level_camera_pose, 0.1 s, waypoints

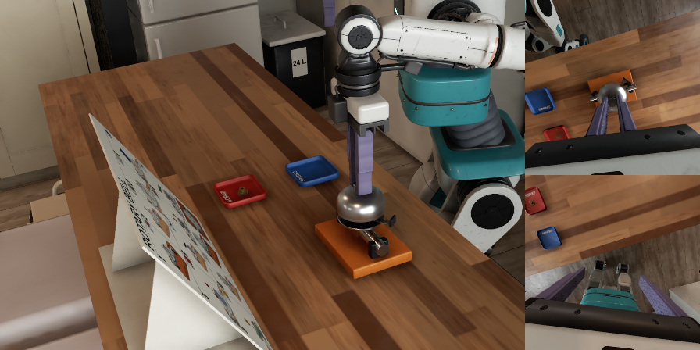R 112 450 1504, 0 100 0, 7 0 100, 128. L 110 571 940, 0 100 0, 24 0 -97, 20. Base. Camera 1616, -5 50 87, 100 9 0
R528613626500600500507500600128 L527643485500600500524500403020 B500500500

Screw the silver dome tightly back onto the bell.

L527643485500600500524500403030
